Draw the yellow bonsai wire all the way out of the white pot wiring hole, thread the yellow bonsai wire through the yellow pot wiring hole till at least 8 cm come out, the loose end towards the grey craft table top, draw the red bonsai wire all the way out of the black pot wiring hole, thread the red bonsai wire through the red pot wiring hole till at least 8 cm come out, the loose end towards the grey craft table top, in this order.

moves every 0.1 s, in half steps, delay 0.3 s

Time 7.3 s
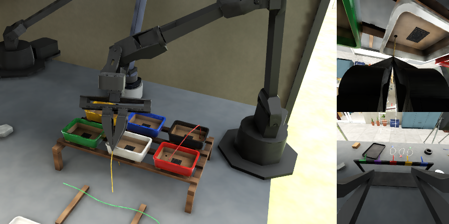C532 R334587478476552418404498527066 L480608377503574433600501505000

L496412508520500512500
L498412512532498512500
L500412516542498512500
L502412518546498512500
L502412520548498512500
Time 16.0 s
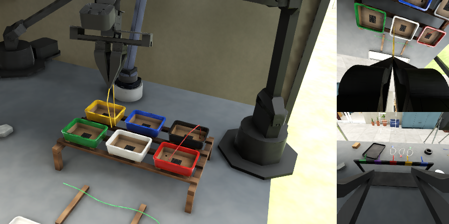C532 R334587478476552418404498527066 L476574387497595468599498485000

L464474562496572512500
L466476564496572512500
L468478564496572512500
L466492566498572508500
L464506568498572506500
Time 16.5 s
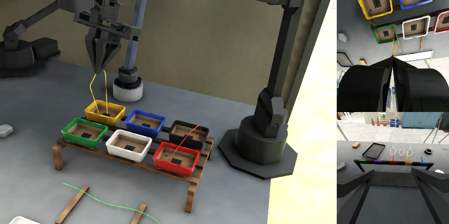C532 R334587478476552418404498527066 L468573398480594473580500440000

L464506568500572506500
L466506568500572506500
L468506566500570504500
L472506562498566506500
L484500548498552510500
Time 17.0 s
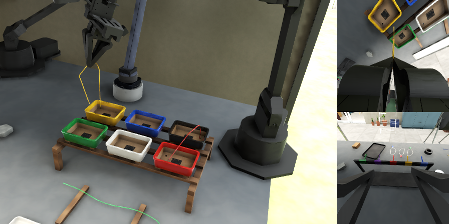C532 R334587478476552418404498527066 L461574409468593484546500411000

L498494532500538516500
L508504518500526518500
L512504510500518520500
L512498504500512520500
L510492500502508516500
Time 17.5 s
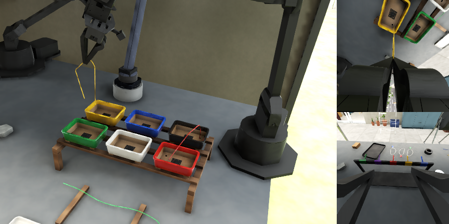C532 R334587478476552418404498527066 L457579418461592497508500400000

L508484498
hold
hold
hold
hold
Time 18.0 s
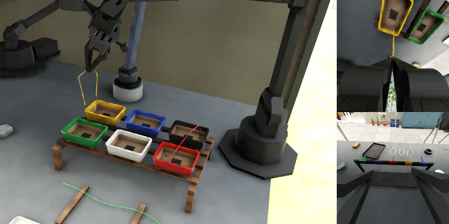C532 R334587478476552418404498527066 L458583419457590500502501400000

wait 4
L504474500500500510500
L504480500
L502482500500500512500
L502482500
L502480500
L502476500
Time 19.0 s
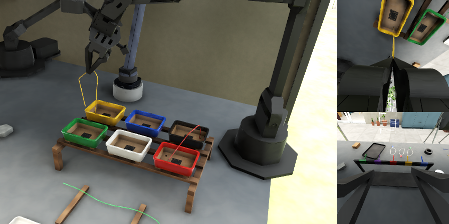C532 R334587478476552418404498527066 L458585419456590500502501400000

hold
L502470500500500510500
hold
hold
L504470500
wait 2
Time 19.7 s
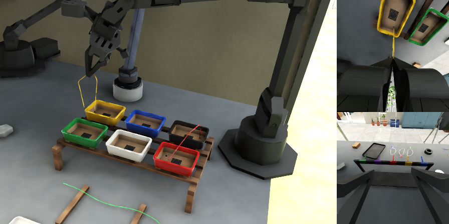C532 R334587478476552418404498527066 L458586419455589500502501400000

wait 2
L502470500
L502472500
L502478500500500510500
L504486500500500512500
L506490498500502516500
L510494498502502520500
L514496496502502530500
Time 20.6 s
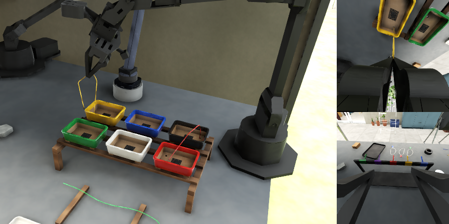C532 R334587478476552418404498527066 L458587419455589500502501400000

L518502496502502538500
L520506496502500546500
L520510498502500550500
L514512498502500548500
L508518498502500542500
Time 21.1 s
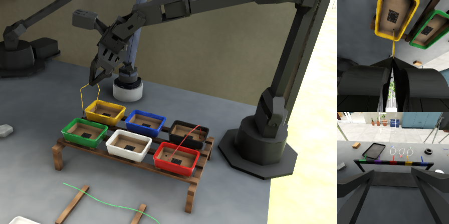C532 R334587478476552418404498527066 L460593419443582502500502400000

L502536496502498530500
L496548496
L488544496502498510500
L480540498502498504500
L478532500502500502500
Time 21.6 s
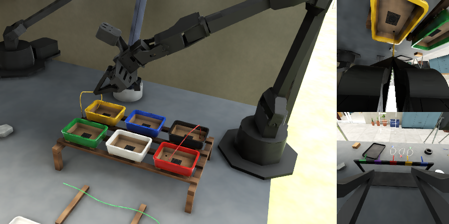C532 R334587478476552418404498527066 L461599419424565503498503400000

L480528502
L482522502
L484514500
L488506500502498504500
hold
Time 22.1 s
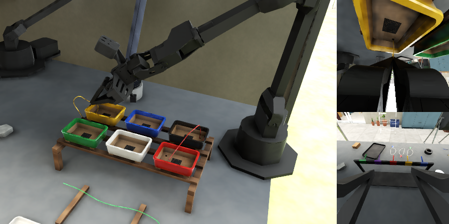C532 R334587478476552418404498527066 L458606419424564504497503400000

hold
hold
L494496502500500502521
hold
hold
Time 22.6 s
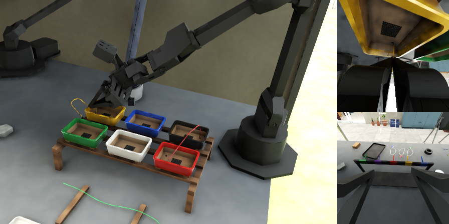C532 R334587478476552418404498527066 L457607419423564504498504400000

hold
hold
hold
L498464498500500506506
L502436498500500510500
L508410494498498510500
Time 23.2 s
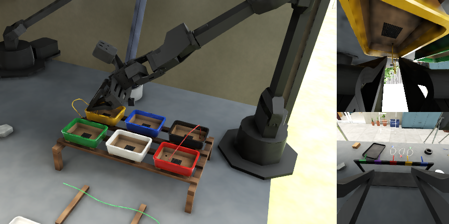C532 R334587478476552418404498527066 L457608420423564504498504400021

L516388486496494510500
L536396482496488506500
L562418474496478500500
L588442471498466496500
L618462463500456490500
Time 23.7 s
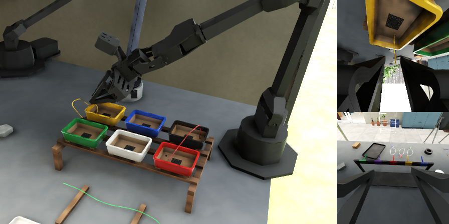C532 R334587478476552418404498527066 L461600419424565502502506400027

L636472459500448488500
L648474455500444486500
L652478455502440486500
L654480457504440486500
L650486461506442486500
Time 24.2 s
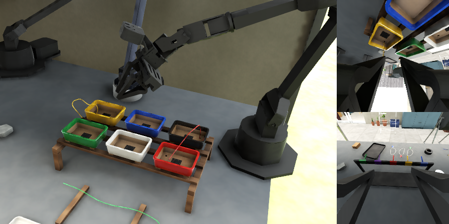C532 R334587478476552418404498527066 L482594412433572482534507406027

L644492465506448486500
L636500467506454486500
L628506469506460488500
L616510473506464490500
L592510479506470492500
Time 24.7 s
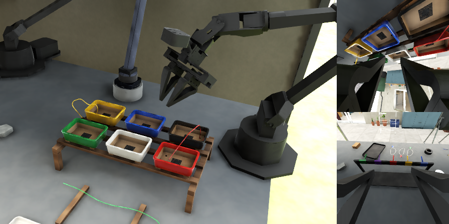C532 R334587478476552418404498527066 L510593404453580462567504426027

L566508484504478494500
L538504490
L520500494
hold
hold
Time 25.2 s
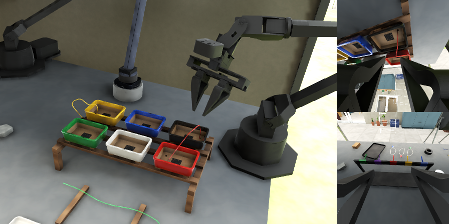C532 R334587478476552418404498527066 L526595400466584457580502440027

L500506496
L496516496498498502500
L494526494496498502500
L494532492494498502500
L494538492
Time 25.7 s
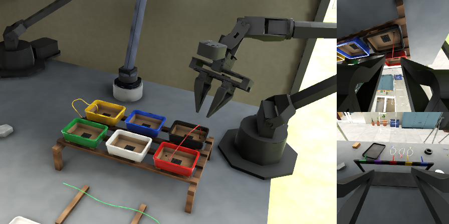C532 R334587478476552418404498527066 L527596399467584457581502441027

L494538492494498500500
L494532492
L496524494
L498516496
L498510496498500500500
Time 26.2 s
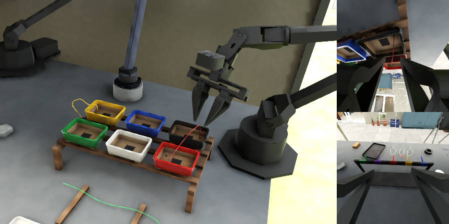C532 R334587478476552418404498527066 L526602398466582454582501443027

hold
hold
L500502498498500500473
L500502498
hold
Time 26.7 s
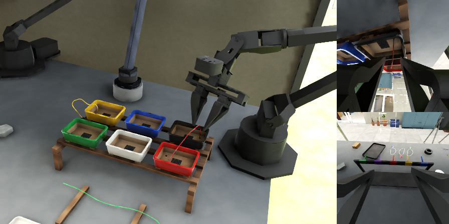C532 R334587478476552418404498527066 L526604398466582454582501442027

hold
hold
hold
L500500500
L498486500500500500500
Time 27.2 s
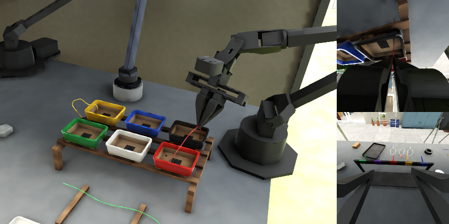C532 R334587478476552418404498527066 L526604398466582453582501443000

L498470500502500502500
L498458500508500496500
L496448502514498492500
L498442502524498486500
L498440502530498482500
L498440504534498478500
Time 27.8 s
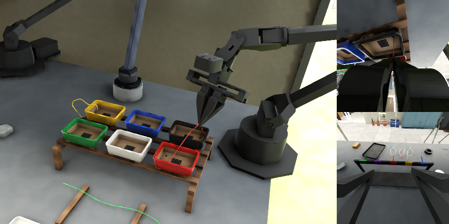C532 R334587478476552418404498527066 L526602398468583455581500442000

L496438504534496478500
L496432504530496480500
L496424502522498486500
L496412500512498496500
L496404498502498506500
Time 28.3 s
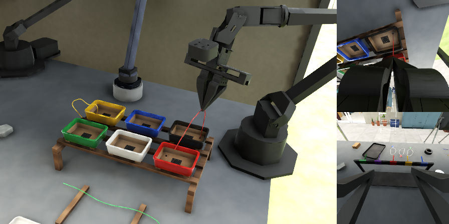C532 R334587478476552418404498527066 L527590399482595474581499442000

L494418496496498506500
L492440496
hold
L494480498498500500500
hold
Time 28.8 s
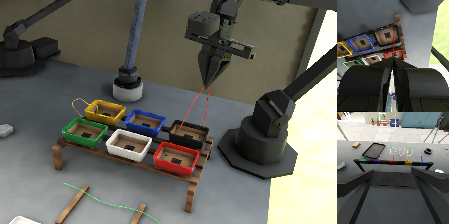C532 R334587478476552418404498527066 L527577399484596477582501443000

hold
L478482484498508504500
L458474470496516506500
L432474450494528510500
L414480435494534512500
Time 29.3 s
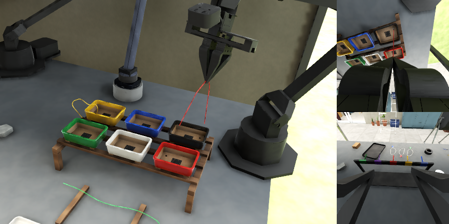C532 R334587478476552418404498527066 L526574399484596477582500442000

L406488425492538512500
L408496425492538512500
L432506442492534514500
L458516464492528516500
L480524482492520516500
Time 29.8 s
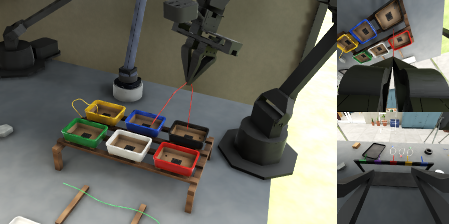C532 R334587478476552418404498527066 L514572389476594478567500426000

L496538496494516512500
L504532502494512510500
L506518502496508510500
L506506502
hold
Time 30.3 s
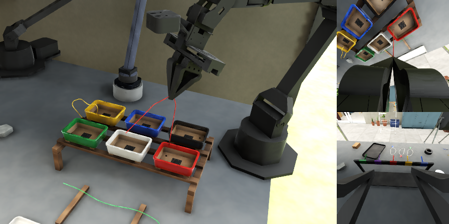C532 R334587478476552418404498527066 L507578384466592480553501415000

hold
hold
L500496498496500506500
L500502496496500508500
L498508494
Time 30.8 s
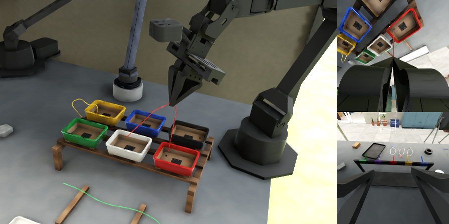C532 R334587478476552418404498527066 L508581384464591480551502414000

L498508494496500508500
L498504496496500508500
L500502498
hold
hold
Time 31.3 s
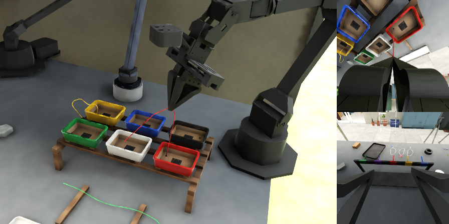C532 R334587478476552418404498527066 L507584383462590479551502414000

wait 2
L500490500
L500492500
L500498500496500506500
L500506500496500508500
L504510502494500512500
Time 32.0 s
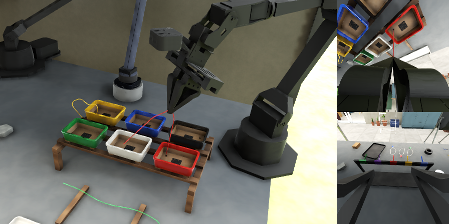C532 R334587478476552418404498527066 L507585383461590479551502414000

L508512502492500516500
L514518506488500524500
L518524508484500532500
L518528510480500538500
L518532508478500542500
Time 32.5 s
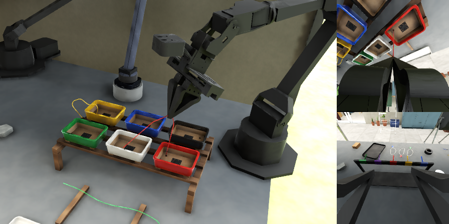C532 R334587478476552418404498527066 L508590383457587477551502414000

L512534506480500540500
L506534502482500536500
L500536498486500528500
L494538494
L490536494494500512500
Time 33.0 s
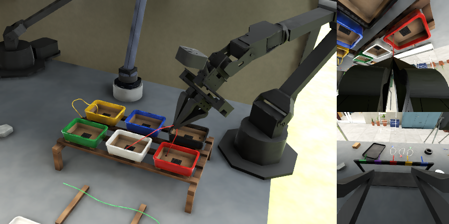C532 R334587478476552418404498527066 L510598385438572468550503413000

L486536494
L486536492
L484532494
L486526494
L490520496
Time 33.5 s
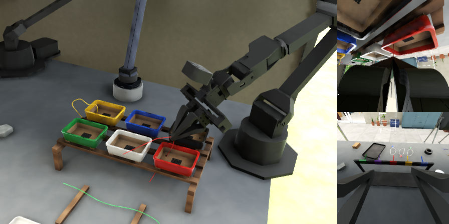C532 R334587478476552418404498527066 L509604384433565465549504413000

hold
hold
hold
hold
L500502500500500500528
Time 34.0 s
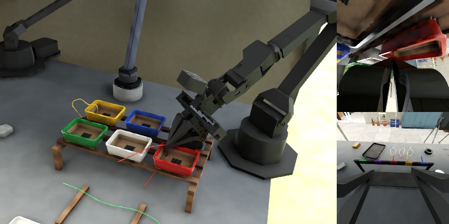C532 R334587478476552418404498527066 L507608383433565465549504413000

hold
hold
hold
hold
hold
L498488500498500502500
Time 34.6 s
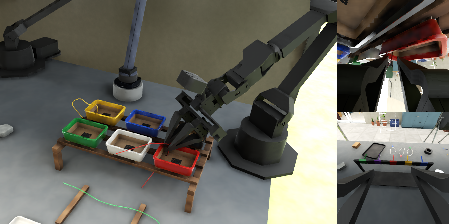C532 R334587478476552418404498527066 L507608383433565465549504413025

L498464500496500504500
L500438500
L500412502
L502398502
L504392502
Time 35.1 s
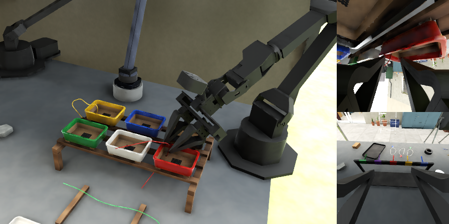C532 R334587478476552418404498527066 L508608383433566465550504413028

L504386502
L502382500
L502388500498500504500
L502406498
L500428498
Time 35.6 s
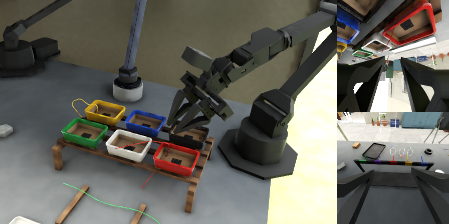C532 R334587478476552418404498527066 L509594384433565465549503413028

L500450498
hold
hold
hold
hold
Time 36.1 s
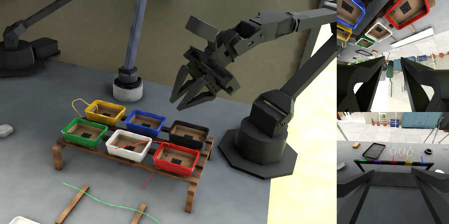C532 R334587478476552418404498527066 L509581384434566465549503413028

hold
hold
hold
hold
hold
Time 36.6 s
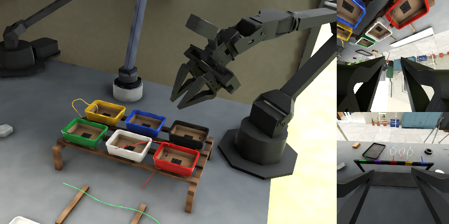C532 R334587478476552418404498527066 L509580384434566465549503413028

hold
hold
hold
hold
hold
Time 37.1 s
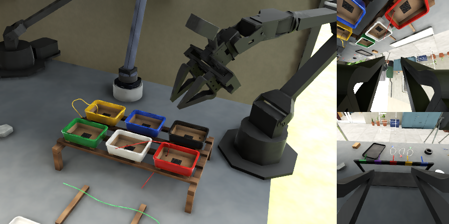C532 R334587478476552418404498527066 L509580384434566465549503413028

done
